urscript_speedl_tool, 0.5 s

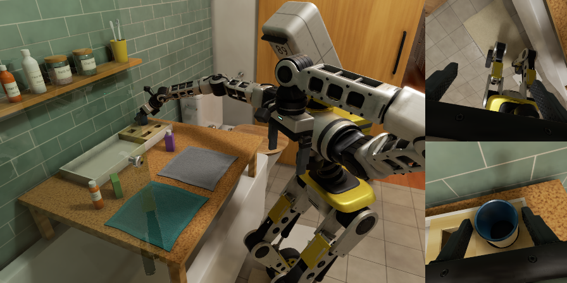R -402 598 1381, -69 65 33, 43 0 90, 74. L 160 374 581, 0 100 0, -35 0 94, 110. Base. Camera 689, -2 49 87, 100 4 0

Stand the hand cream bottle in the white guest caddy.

speedl(in_tool([0.028, -0.022, -0.164, 0.04, 0.00, -0.03]), a=5) # right
rq_move(83) # right
speedl(in_tool([0.000, 0.000, 0.000, 0.00, 0.00, 0.00]), a=5) # left
rq_move(0) # left
set_base([0.000, 0.000, 0.000])
